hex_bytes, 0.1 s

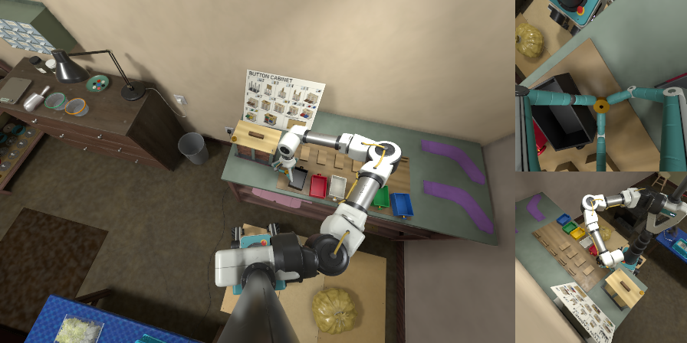R 164 1040 370, 10 98 -14, -21 16 96, 20, tips 0 -15 165, 14 9 166, -15 9 167. Base. Camera 1031, 0 94 35, 100 0 0

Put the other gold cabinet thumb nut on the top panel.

7F97EE78E8018007E3F81800800800800800800800800800800800800
